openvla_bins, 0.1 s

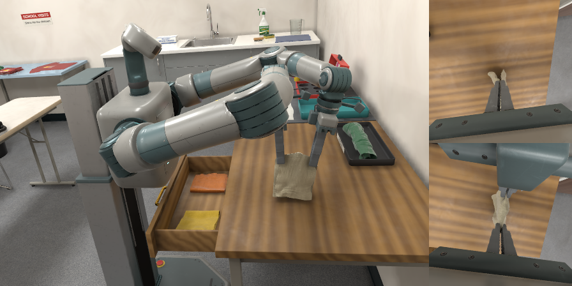R 206 50 1107, 13 92 38, -14 39 -91, 5. L 305 57 1095, -12 91 40, -14 39 -91, 4. Base. Camera 1497, -9 -90 -42

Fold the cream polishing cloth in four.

126 131 121 124 129 126 4 125 130 121 123 129 125 5 128 128 128
